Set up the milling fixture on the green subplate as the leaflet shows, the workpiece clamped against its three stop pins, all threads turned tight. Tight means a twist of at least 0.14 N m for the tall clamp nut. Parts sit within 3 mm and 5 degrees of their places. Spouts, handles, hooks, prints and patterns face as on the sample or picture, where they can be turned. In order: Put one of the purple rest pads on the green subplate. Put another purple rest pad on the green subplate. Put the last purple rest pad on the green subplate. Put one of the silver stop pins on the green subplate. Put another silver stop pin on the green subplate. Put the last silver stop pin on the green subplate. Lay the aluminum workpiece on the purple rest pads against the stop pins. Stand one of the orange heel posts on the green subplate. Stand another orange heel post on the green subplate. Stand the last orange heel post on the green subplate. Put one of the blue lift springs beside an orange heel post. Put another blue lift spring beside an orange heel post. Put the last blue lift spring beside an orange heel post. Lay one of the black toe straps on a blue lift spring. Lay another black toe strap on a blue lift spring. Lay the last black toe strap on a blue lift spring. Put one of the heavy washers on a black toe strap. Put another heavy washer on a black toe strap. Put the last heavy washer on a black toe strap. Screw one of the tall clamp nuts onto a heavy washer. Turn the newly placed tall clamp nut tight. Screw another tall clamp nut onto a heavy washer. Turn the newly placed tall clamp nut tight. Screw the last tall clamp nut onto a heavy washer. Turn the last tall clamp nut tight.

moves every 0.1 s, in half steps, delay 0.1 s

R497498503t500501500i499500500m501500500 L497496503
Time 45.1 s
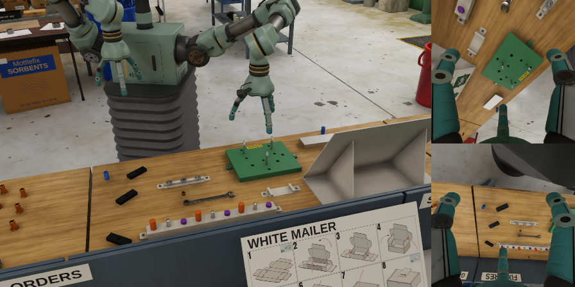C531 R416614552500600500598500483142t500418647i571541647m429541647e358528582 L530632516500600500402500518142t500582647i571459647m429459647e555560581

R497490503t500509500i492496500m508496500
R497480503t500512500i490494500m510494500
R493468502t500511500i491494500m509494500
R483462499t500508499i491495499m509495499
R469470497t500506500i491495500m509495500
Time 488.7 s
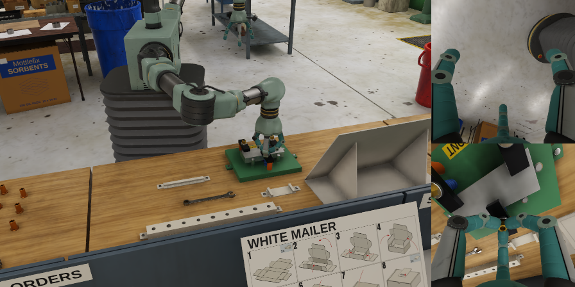C531 R541673528500600500572500430008t500488632i510506632m489506632e485606486 L527632739500600500499500400142t500582647i571459647m429459647e459559753

R498496499500580500500
R498496499500608500500
R498496499500624500500
R498496499500632500500
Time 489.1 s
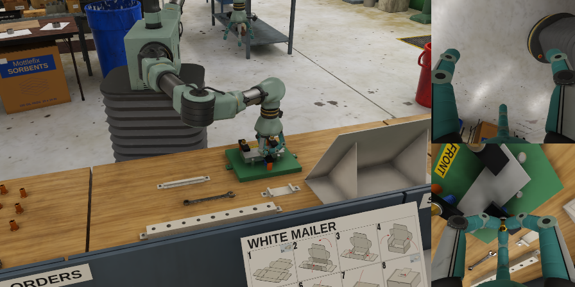C531 R541673528500600500542500409008t500488632i510506632m489506632e485607486 L527632739500600500499500400142t500582647i571459647m429459647e459559753

R498496499498636499500
R498496499498636499500
R499496502498636499500
R499496502500634500500
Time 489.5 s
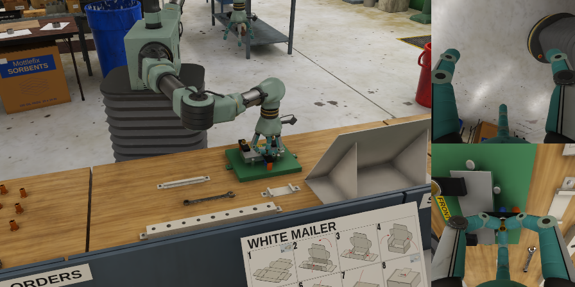C531 R541673528500600500466500406008t500488632i510505632m489506632e484610486 L527632739500600500499500400142t500582647i571459647m429459647e459559753

R499496502500634500500
R498496499500634500500
R498496499500636500500
R498494499498636499500
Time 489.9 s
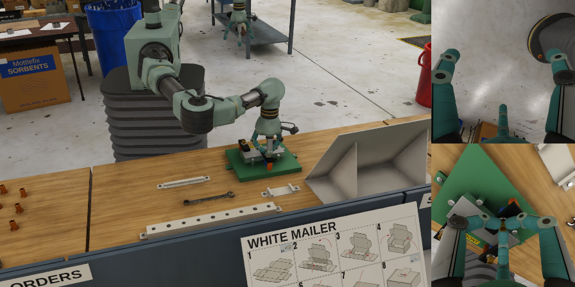C531 R541673528500600500414500448008t500488632i510506632m489507632e484613486 L527632739500600500499500400142t500582647i571459647m429459647e459559753

R499494502498636499500
R499496502499634502500
R500496500500634500500
R500496500500634500500
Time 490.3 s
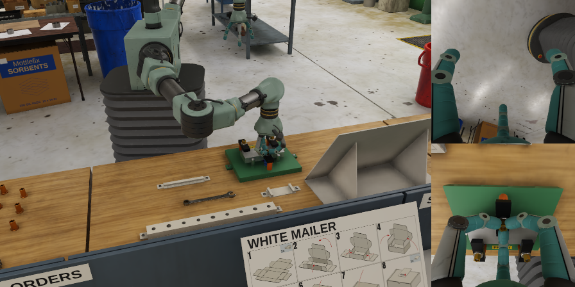C531 R541673528500600500403500524008t500488632i510506632m490507632e484616487 L527632739500600500499500400142t500582647i571459647m429459647e459559753

R499496502500636500500
R499494502500636500500t500505497i492494494m507493494
R497494500500636500500
R498494499499634502500
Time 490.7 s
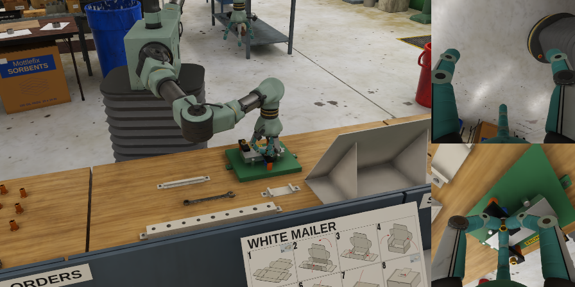C531 R541673528500600500457500590008t500488632i511506632m490507632e484620487 L527632739500600500499500400142t500582647i571459647m429459647e459559753

R498496499499634502500
R500496500499634502500
R500496500498636499500
R498496499498636499500
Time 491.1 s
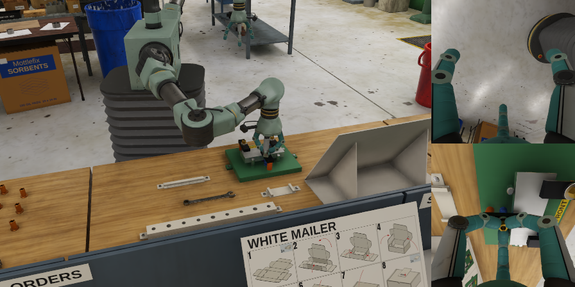C531 R541673528500600500533500595008t500488632i511505633m490506632e484624488 L527632739500600500499500400142t500582647i571459647m429459647e459559753

R498496499498628499500
R498494499500616500500
R497494500500588500500
R497494500500552500500
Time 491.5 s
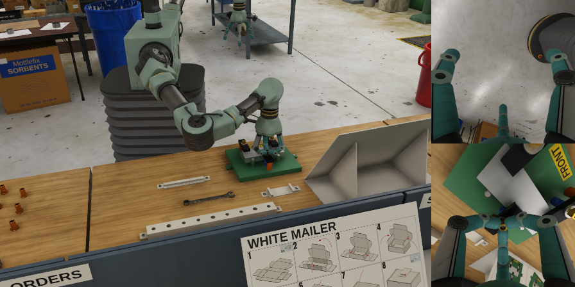C531 R541673528500600500588500547008t500488633i511505633m490506632e484628490 L527632739500600500499500400142t500582647i571459647m429459647e459559753

hold
hold
hold
hold
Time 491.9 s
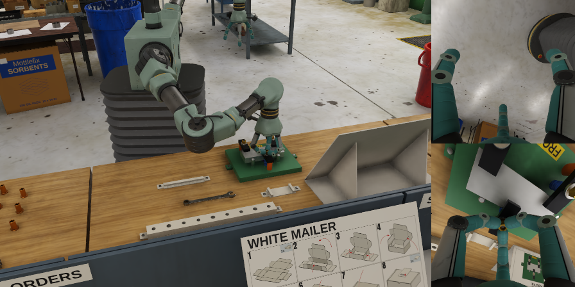C531 R541673528500600500597500525008t500488633i511505633m489506632e484630490 L527632739500600500499500400142t500582647i571459647m429459647e459559753

hold
hold
R497492500
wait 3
Rt500503498i496498497m504497497
Rt500500499i499500500m501500500
Rt500498500i501501500m499501500
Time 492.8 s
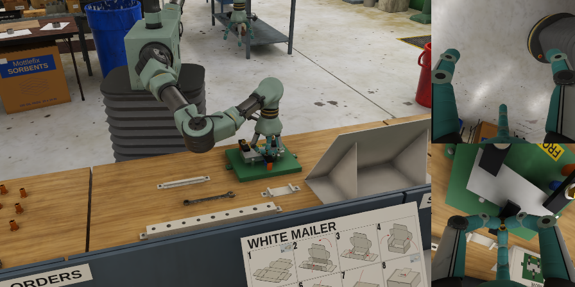C531 R541673528500600500597500526009t500487633i511505633m489506633e484630490 L527632739500600500499500400142t500582647i571459647m429459647e459559753

Rt500497500i502501500m498501500
Rt500496500i503502499m497502499
Rt500496499i505503499m495502499
Ri504503500
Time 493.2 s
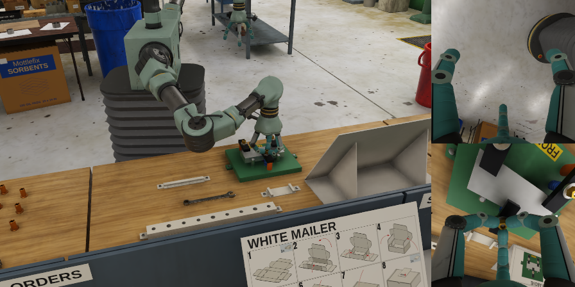C531 R541672528500600500597500526014t500484633i513507633m487507633e484629490 L527632739500600500499500400142t500582647i571459647m429459647e459559753

Rm498501500
hold
Rm500501500
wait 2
R498498499500484500500
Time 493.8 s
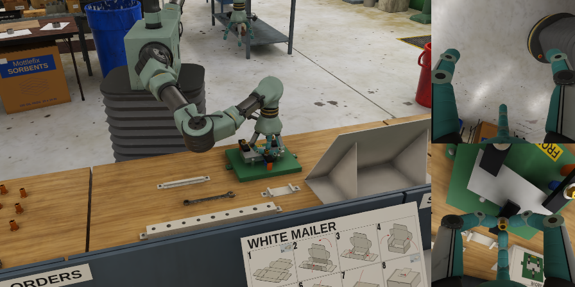C531 R541672528500600500597500526022t500481632i516509633m484509632e484629490 L527632739500600500499500400142t500582647i571459647m429459647e459559753

R498498499500454500500
R498498499500420500500
R497498500500392500500
R497498500501376498500
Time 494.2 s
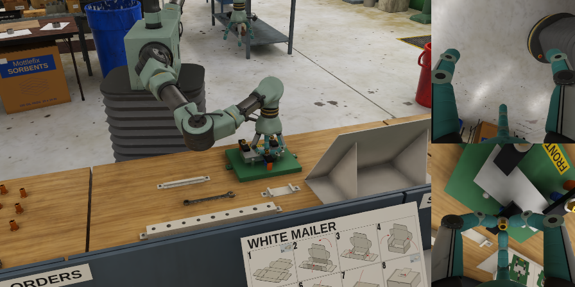C531 R541672528500600500585500552022t500481632i516509633m484510632e484628490 L527632739500600500499500400142t500582647i571459647m429459647e459559753

R497498500503368500500
R498496499502366501500
R500496500500366500500
R500496500500366500500
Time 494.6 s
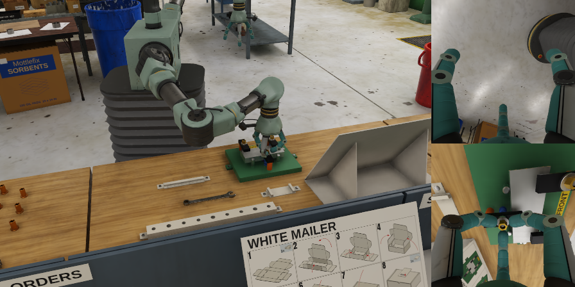C531 R541672528500600500526500596022t500481632i516509633m484510632e484623488 L527632739500600500499500400142t500582647i571459647m429459647e459559753

R497498500501366498500
R497498500501366498500
R496498499501366498500
R497498500500366500500
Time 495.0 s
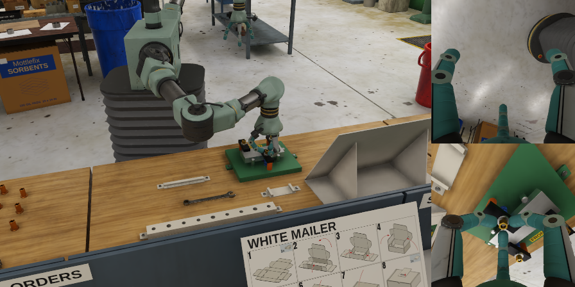C531 R541672528500600500451500587022t500481632i516509633m484510632e484619487 L527632739500600500499500400142t500582647i571459647m429459647e459559753

R497498500500364500500
R497498500500364500500
R497496500502366501500
R497496500500366500500
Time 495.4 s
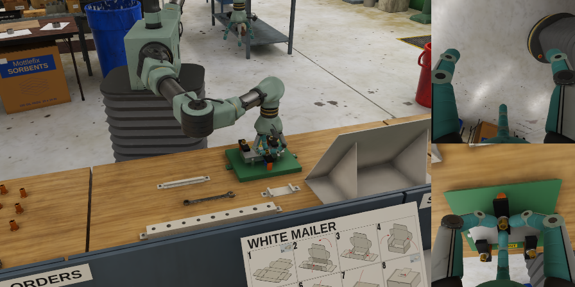C531 R541672528500600500404500527022t500481632i516509633m484510632e484615487 L527632739500600500499500400142t500582647i571459647m429459647e459559753

R498496499500366500500
R498498499501366498500
R497498497502366501500
R497498497502366501500
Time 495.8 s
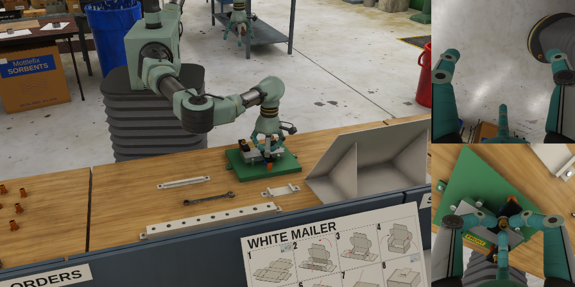C531 R541672528500600500412500452022t500481632i516509633m484510632e484612486 L527632739500600500499500400142t500582647i571459647m429459647e459559753

R498498499500364500500
R497498500501364498500
R497498500501364498500
R498496499503366500500
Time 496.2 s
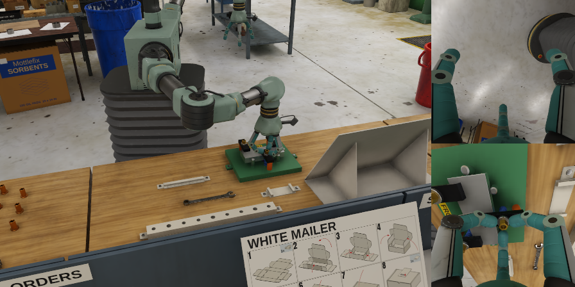C531 R541672528500600500463500407022t500481632i516509633m484510632e485610486 L527632739500600500499500400142t500582647i571459647m429459647e459559753

R498498499500366500500
R498498499500372500500
R497498500500384500500
R497496500500412500500
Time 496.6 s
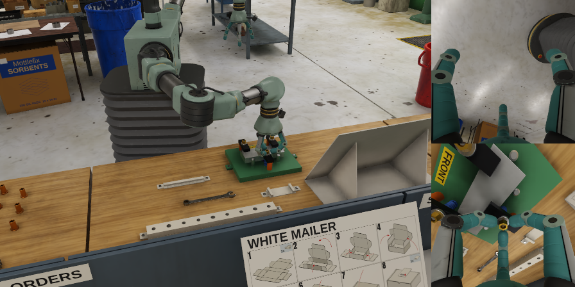C531 R541672528500600500546500411022t500481632i516509633m484510632e484607486 L527632739500600500499500400142t500582647i571459647m429459647e459559753

R500496500500450500500
hold
hold
hold
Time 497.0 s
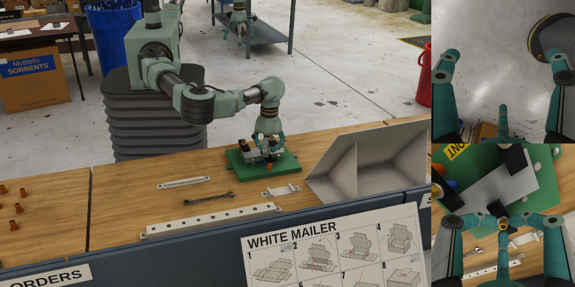C531 R541672528500600500571500429022t500481632i516509633m484510632e485606486 L527632739500600500499500400142t500582647i571459647m429459647e459559753

R497498500500500500500
hold
R497500500t500505500i496498500m504498500
R498502499
R498504499i495498500m504498500
Rt500504501i495497500m504497500
Ri496497500m504497500
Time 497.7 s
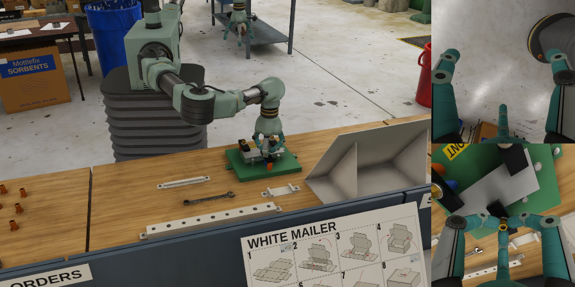C531 R541673528500600500571500429014t500486632i513508633m487508633e485606486 L527632739500600500499500400142t500582647i571459647m429459647e459559753

Rt500499500i498499500m504497500
R498498499500516500500t500501498i497499498m502499498
R497498500500546500500t500504496i494497495m505497495
R497498500500580500500t500507496i491495493m508495493
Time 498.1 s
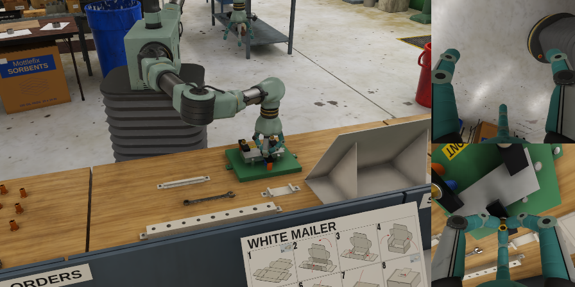C531 R541673528500600500570500428010t500486633i511506633m489506633e485606486 L527632739500600500499500400142t500582647i571459647m429459647e459559753

R497498500500608500500
R497496500500624500500
R497496500498632499500
R497496500498634499500
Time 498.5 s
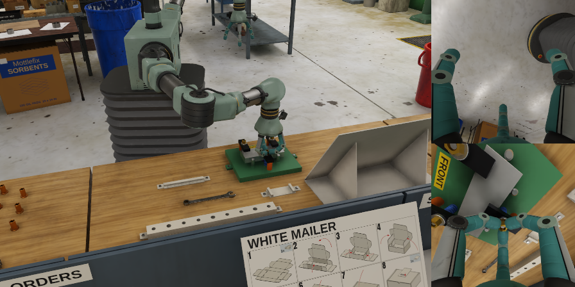C531 R541673528500600500523500403008t500488632i510506632m489506632e485608486 L527632739500600500499500400142t500582647i571459647m429459647e459559753

R497496500498634499500
R497496500500634500500
R497496500500634500500
R497496500500634500500
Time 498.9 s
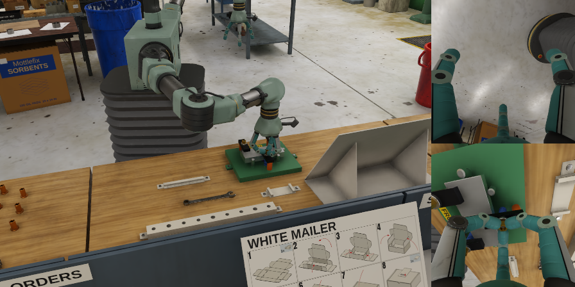C531 R541673528500600500457500410008t500488632i510506632m489506632e484611486 L527632739500600500499500400142t500582647i571459647m429459647e459559753

R497496500498634499500
R497496500498634499500
R497496500497634500500
R497496500500636500500e506510505
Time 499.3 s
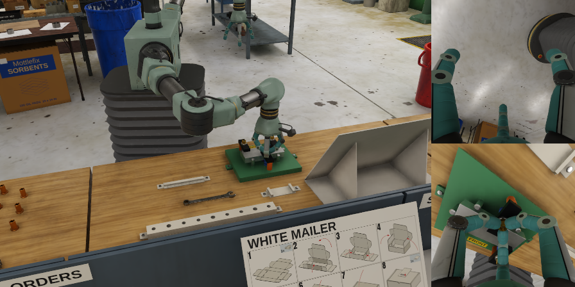C531 R541673528500600500403500475008t500488632i510506632m489506632e484614486 L527632739500600500499500400142t500582647i571459647m429459647e459559753

R497496500500636500500
R498496499500636500500
R498496499500634500500
R498496499499634502500
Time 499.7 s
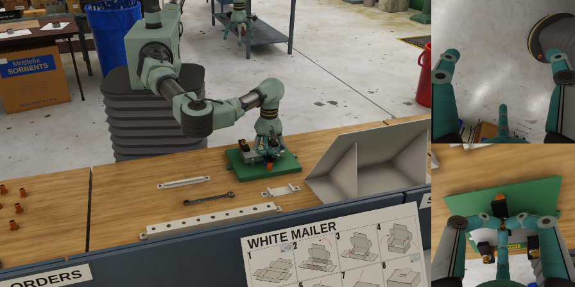C531 R541673528500600500414500551008t500488632i510506632m489506632e484616487 L527632739500600500499500400142t500582647i571459647m429459647e459559753

R498496499498634499500
R498496499497634500500
R497496500498634499500
R497496500500634500500
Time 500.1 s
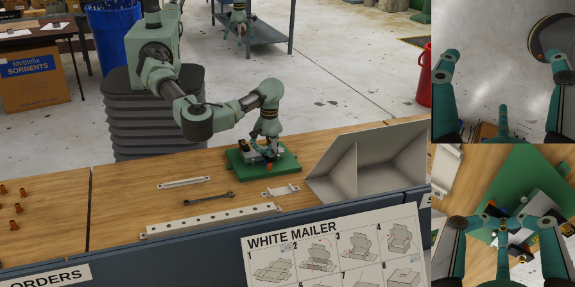C531 R541673528500600500475500597008t500488632i510506632m489506632e484619487 L527632740500600500499500400142t500582647i571459647m429459647e459559753

R498496499500636500500
R498496499500636500500
R498496499500634500500
R497496500500626500500
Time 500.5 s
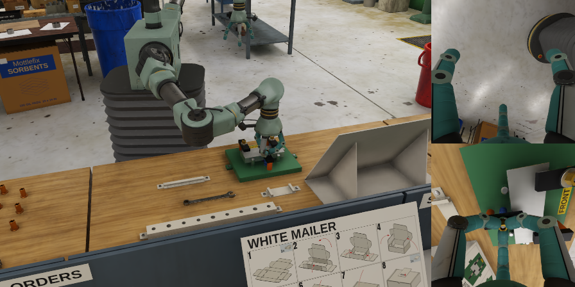C531 R541673528500600500550500586008t500488632i510506632m489506632e484624488 L527632739500600500499500400142t500582647i571459647m429459647e459559753

R497496500500614500500
R497496500500588500500
R497496500500552500500
hold
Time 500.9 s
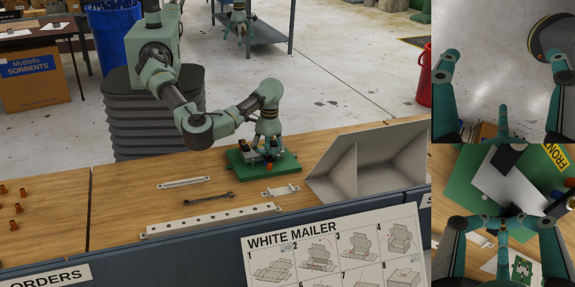C531 R541673528500600500593500536008t500488632i510506632m489506632e484628489 L527632739500600500499500400142t500582647i571459647m429459647e459559753

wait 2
Rt500504497i494496495m506497495
Rt500501499i498498499m502499499
Rt500499500i501500500m499500500
Rt500498500i502501500m498501500
Rt500497500i503502500m497502500
Rt500496500i504502500m497502500
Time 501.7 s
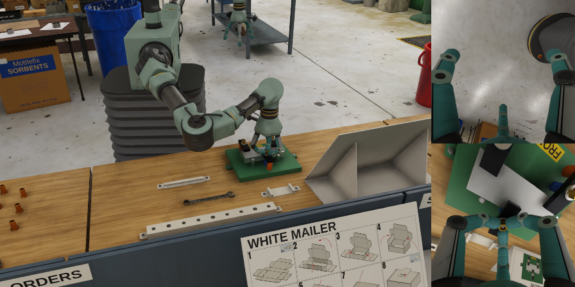C531 R541673528500600500596500527011t500487632i511507633m488507633e484628489 L527632739500600500499500400142t500582647i571459647m429459647e459559753

R498498499t500496500i504502500m497502500
hold
hold
hold
